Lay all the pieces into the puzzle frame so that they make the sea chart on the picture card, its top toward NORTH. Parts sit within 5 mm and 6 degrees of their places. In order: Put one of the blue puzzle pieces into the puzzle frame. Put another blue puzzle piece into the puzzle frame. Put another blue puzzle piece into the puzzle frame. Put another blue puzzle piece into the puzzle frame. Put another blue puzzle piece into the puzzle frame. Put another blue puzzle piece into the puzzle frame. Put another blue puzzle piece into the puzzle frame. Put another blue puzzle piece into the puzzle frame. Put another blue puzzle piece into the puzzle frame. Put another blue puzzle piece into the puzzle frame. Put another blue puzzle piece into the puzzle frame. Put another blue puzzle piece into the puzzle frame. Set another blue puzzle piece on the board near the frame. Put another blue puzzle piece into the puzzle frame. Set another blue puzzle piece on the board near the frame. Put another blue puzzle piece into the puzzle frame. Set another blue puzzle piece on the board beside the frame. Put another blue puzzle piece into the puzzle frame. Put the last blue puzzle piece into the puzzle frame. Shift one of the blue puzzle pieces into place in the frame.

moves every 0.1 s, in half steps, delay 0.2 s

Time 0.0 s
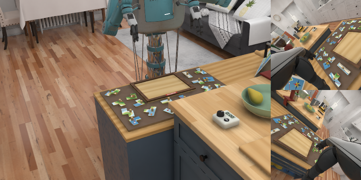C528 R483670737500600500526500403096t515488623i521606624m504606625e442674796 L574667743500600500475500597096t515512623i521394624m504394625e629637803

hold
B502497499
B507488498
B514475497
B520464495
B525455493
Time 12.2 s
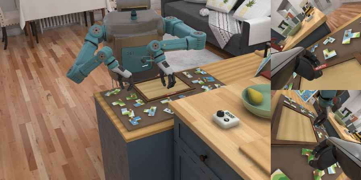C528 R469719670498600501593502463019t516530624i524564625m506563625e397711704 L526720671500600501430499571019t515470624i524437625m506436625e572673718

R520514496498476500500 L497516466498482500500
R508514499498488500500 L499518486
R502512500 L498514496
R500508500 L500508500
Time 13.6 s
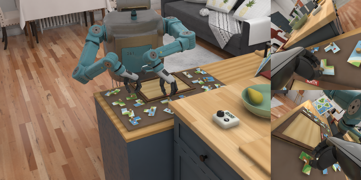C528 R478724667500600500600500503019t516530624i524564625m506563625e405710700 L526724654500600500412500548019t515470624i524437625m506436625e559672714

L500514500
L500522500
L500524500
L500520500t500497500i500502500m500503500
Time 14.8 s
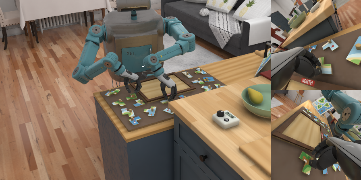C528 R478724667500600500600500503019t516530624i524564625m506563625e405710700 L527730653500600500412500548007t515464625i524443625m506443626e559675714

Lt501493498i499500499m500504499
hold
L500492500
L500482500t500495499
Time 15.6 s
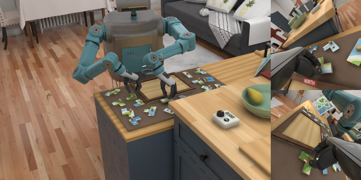C528 R478724667500600500600500503019t516530624i524564625m506563625e405710700 L527727653500600500412500548005t516463624i524444625m507444625e559673714

L533478535500550500500e590476533
L546490550502570500500e620486556
L556498557502578502500e631494574
R500500500 L556498559502580502500
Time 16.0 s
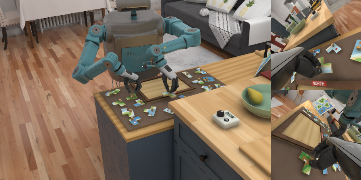C528 R478724667500600500600500503019t516530624i524564625m506563625e405710700 L530719657501600500423501563005t516464624i524444625m507444625e570668717

L554500558502582500500
L554500558500582500500
L554502558500582500500
L554500556502582502500
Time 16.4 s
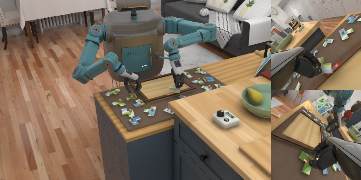C528 R478724667500600500600500503019t516530624i524564625m506563625e405710700 L540719668500600500463500593005t516464624i524444625m507444625e595668734

L550500552502576502500e552500598
L543502545500566502500
L532512531500546500500
L519524516500526500500t499496499
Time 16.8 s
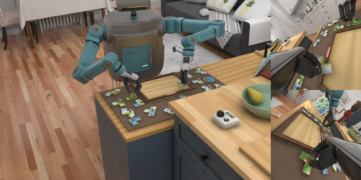C528 R478724667500600500600500503019t516530624i524564625m506563625e405710700 L551719680500600500521500598005t516464624i524444625m507444625e611670756

L508530507502512500500
L504526502
L502516500
hold
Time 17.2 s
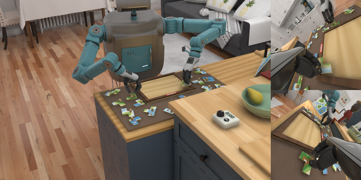C528 R478724667500600500600500503019t516530624i524564625m506563625e405711700 L557722685500600500548500588005t515464624i524444625m507444625e613671763

hold
hold
hold
R504500498 L496504502496506500500
R506500494 L496506504492512499500
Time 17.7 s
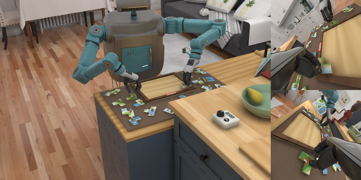C528 R478724667500600500600500503019t516530624i524564625m506563625e405710700 L557725685500600500549499587005t515464624i524444625m507444625e613672763

R508502495 L498508504494510502500
R506504496 L500508502
R504506498 L500508500
R502508498 L500508500
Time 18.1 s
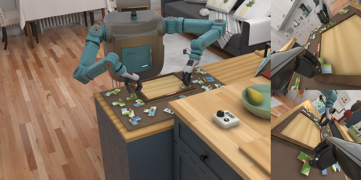C528 R480724666500600500600500503019t516530624i524564625m506563625e406710700 L557726686500600497554503584005t515464624i524444625m507444625e614673765

R500514500 L502508498
R500522500 L502506498
R500524500 L502506498
R500520500t500503500i500497500m500497500 L502506500t499497499i500501500
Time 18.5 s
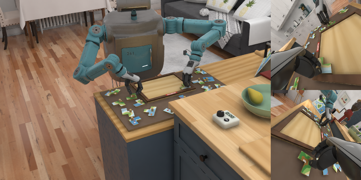C528 R480726666500600500600500503019t516530624i524564625m506563625e406711700 L557728686500600497554503584005t515464624i524444625m507444625e614674765

R498512500t500505500i500495500m500495500 Lt500499500m500501500
Ri500495500m500495500 Lt500501500i500499500m500499500
Rt500505500i500495500m500495500 Lt500502500i500499500m500498500
R502500500t499504500i500495500m500495500 Lt500503500i500498500m500497500
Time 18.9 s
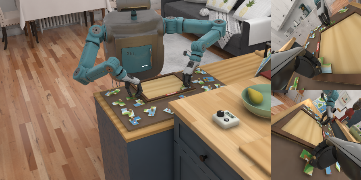C528 R480730666500600500600500503014t516532624i524561626m506561625e406713701 L557728686500600496554503584005t515464624i524444625m507444625e614674765

Rt499504500i500494500m500495500 Lt500504500i500497500m500497500
Rt500499500i500494500m500500499 Lt500507500i500494500m500494500
Rt500503499i500499499m500498499 Li500495500
Rt500506498i499500499 Lt500507501m500497500
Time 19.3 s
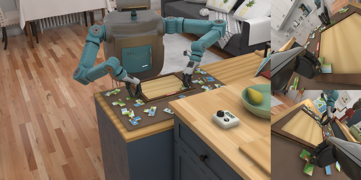C528 R480730666500600500600500503005t515536625i524556626m506556626e406713701 L557728686500600497554503584009t515465624i524442625m507441625e614674765

Ri499500499m500496499 Lt500506501
R500498500 L500500500
R500492500i500497499 L500492500t500505501
R500482500m500497499 L502482500
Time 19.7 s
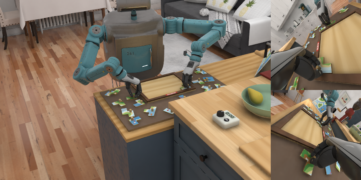C528 R480730666500600500600500503004t515536624i524555626m506556626e406713701 L557728686500600497554503584018t515469624i524437625m507437625e614674765

R500468500 L500472500t499500500
R502460500 L500468498t500497500
R518460505 L501472484500502500500
R539464513502496500500 L503482464t500497500
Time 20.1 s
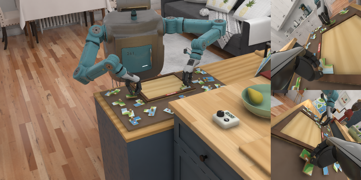C528 R480725666500600500600500503004t515536624i524554625m506556626e406711700 L557724686500600497554503584022t515473625i524437625m507437625e614673765

R572476526502492500500 L504494430502504500500e478490442
R601490536500490500500 L504498402502506498500
R617498541500490500500 L505500388
R619500541500488498500e583476488 L507500388500504500500
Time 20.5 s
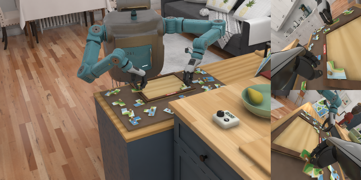C528 R488719669500600500600500506004t515536624i524554625m506556626e413708697 L558721678500600498555502583018t515470625i524437625m507437625e612671759

R619500541500488498500e581470490 L507500388500506500500
R619500541500488498500 L507500388500506500500
R619500542500488498500 L506502396502504498500
R617498541498488498500e590458509 L505502410500504498500
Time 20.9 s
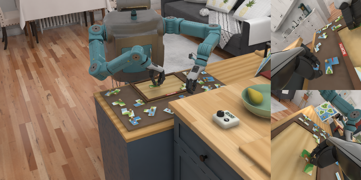C528 R516719679499600501599500515004t515536624i524554625m506556626e431703694 L559721652500600499559501581018t515470625i524437625m507437625e601672740

R609498541498490498500e574440504 L503508438
R594502533498492498500e564436503 L503516464498502500500
R567514521500494498500e544458505 L503518482
R539524511e524478504 L501514492
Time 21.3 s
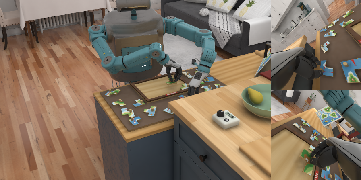C528 R539719687499600500597501523004t515536624i524554625m506556626e450694695 L559722636500600500561500579018t515470625i524437625m507437625e584674724

R516528503e506494500 L498508498
R504524500e498500498 L500504500
R500514500
hold
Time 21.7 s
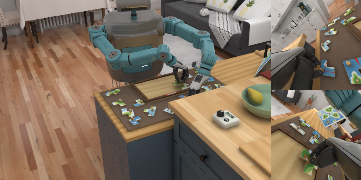C528 R547723689500600500597500525004t515536624i524554625m506556626e457688696 L559724634500600500562500579018t515470625i524437625m507437625e580676722

hold
hold
Rt501505499i499498500m500496498
hold
hold
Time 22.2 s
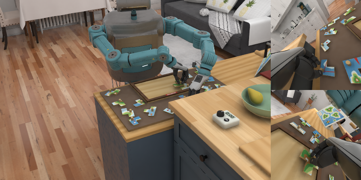C528 R547724689500600500597500525004t515536624i524554625m506556626e456689696 L560724634500600500561500579018t515470625i524437625m507437625e581676723

hold
R496502500500494500500
R494502502500490500500e498492496
R494502502500492500500e496488494
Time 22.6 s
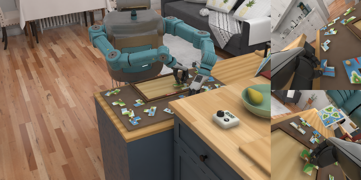C528 R547724689500600500597500526004t516536625i524555626m506556626e456689696 L560724634500600500561500579018t515470625i524437625m507437625e581676723

R496504502500494500500e498490496
R498506502e500494498
R500506500e500492498
R500506500e498492496
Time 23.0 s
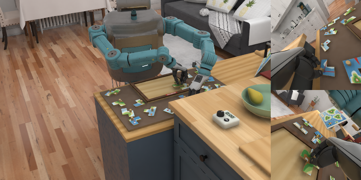C528 R546725690500600500595500531004t516536625i524555626m506556626e455687695 L560724634500600500561500579018t515470625i524437625m507437625e581676723

R500508500e498494498 L500502500
R502508500e502494498 L500512500
R506506498e506492500 L500524502
R506506498e506492500 L500528502
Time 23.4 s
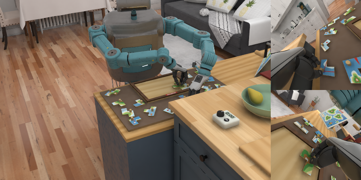C528 R546727689500600500595500531004t516536625i524555626m506556626e455686695 L560725634500600500561500579018t515470625i524437625m507437625e581676723

R504506498t500504499i500499499m500498499e504492500 L502522500t500497500i500503500m500503500
Rt500501500m500499500 L500514500t500495500i500505500m500505500
Rt500499500i500501500m500501500 Lt500495500i500505500m500505500
Rt500499500i500502501m500502500 Lt500495500i500506500m500506500
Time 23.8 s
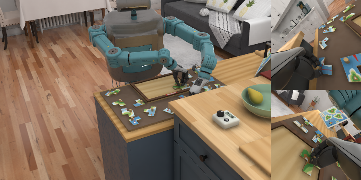C528 R547728689500600500595500531004t516536625i524555626m506556626e456684695 L560729634500600500561500579017t515469625i524437625m507437625e581678723

Rt500498500i500503501m500502500 Lt500495500i500506500m500506500
Rt500498500i500503500m500503500 Li500506500m500503500
Rt500494500i500507500m500505500 Lt500497499i500502499
Rt500494500i500509499m500506500 Lt500495498i499501499m499503498
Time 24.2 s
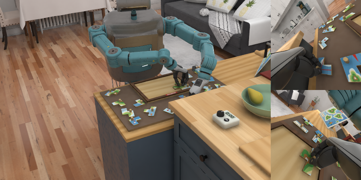C528 R547728689500600500595500531008t516534625i524557626m506558626e456684695 L560730634500600500561500579005t515464625i524445626m507443626e580678723

Rt499494499i500505499
Rt499496499
R500498500 L500498500
R500490500t500502500i500499500 L500490500
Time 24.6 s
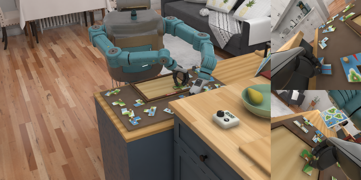C528 R547728689500600500595500531020t516529625i524564625m507563626e456684695 L560730634500600500561500579004t515464625i524445626m506444626e580678723

R500480500e500478496 L500480498
R500472500e498466494 L500468500
R498468500500502500500e494462494 L496460502
R486474499500512500500t500501500e477470486 L485460507502510500500
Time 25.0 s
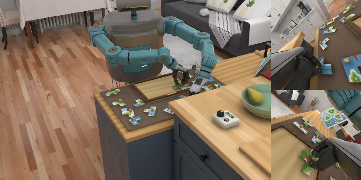C528 R547726689500600500595500531020t515529624i524563625m507564626e455682695 L560728634500600500561500579004t515464625i524445626m506444626e581678723

R466484497500526500500 L467464513502524500500
R436494495500548500500 L438478527500542500500
R410498497500568500500 L413488539500560500500
R398500498500578500500 L400498546500570500500e471500484
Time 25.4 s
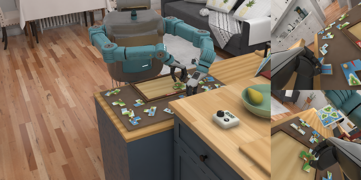C528 R544721689500600500597500522018t515530624i524563625m507564626e450676692 L556720636500600500567500574004t515464625i524445626m506444626e580674722

R396500498502580500500 L394498546500570500500
R398500498502580500500 L398500546500570500500
R398498498502580500500 L398500548502572500500
R398500496502580500500 L398500546502570500500
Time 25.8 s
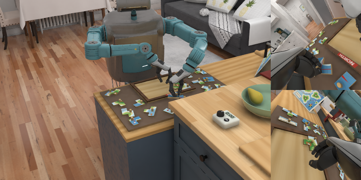C528 R521721688500600499593500464018t515530624i524563625m507564626e428668687 L534719646500600499595500530004t515464625i524445626m506444626e575674719

R398500496502582502500 L398500546502568500500
R398500496502582502500e465490505 L406502543500564500500
R398500496500580502500e471484506 L419504538500556500500
R396500496500580502500e473482506 L444512526502540500500
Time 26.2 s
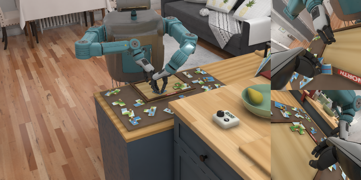C528 R499721688501600500558500419018t515530624i524563625m507564626e415667688 L513719656500600500598500480004t515464625i524445626m506444626e561675714

R396502496502582502500e477488506 L467524513502524500500
R398500494502582504500e479484506 L486528505
R398500496502580504500e481460511 L496526504
R396502496502580504500e481436517
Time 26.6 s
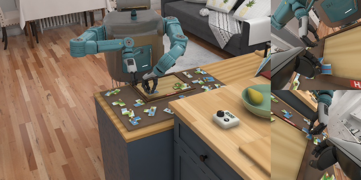C528 R478721687502600500504500400018t515530624i524563625m507564626e407664689 L503722661500600500589500455004t515464625i524445626m506444626e547675712

R398502496502580504500e478428520 L502506500
R404498496502576502500e478436524
R416500497502566502500e474462520 Le496494502
R442506497502546502500e481492511
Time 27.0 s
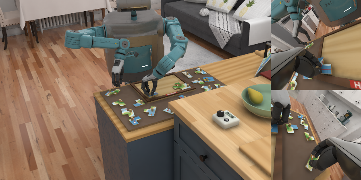C528 R457721686501600500450500414018t515530624i524563625m507564626e402654692 L503725661500600500589500455004t515464625i524445626m506444626e547677712

R466514499502528504500e492504501
R484518499 Le498500500
R496512500500504502500
R500510500 L500502500
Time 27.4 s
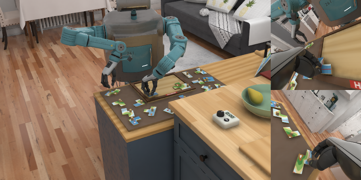C528 R446722686500600500427500432018t515530624i524563625m507564626e397650695 L503725661500600500590500455004t515464625i524445626m506444626e547677712

hold
Lt499496499i500502499
hold
hold
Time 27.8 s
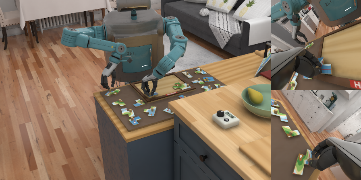C528 R445724685500600500426500433018t515530624i524563625m507564626e398651695 L503725661500600500590500455004t515464625i524445626m506444626e547677712

L502502502502508500500
L502506504504516500500
L500506504
L498506502
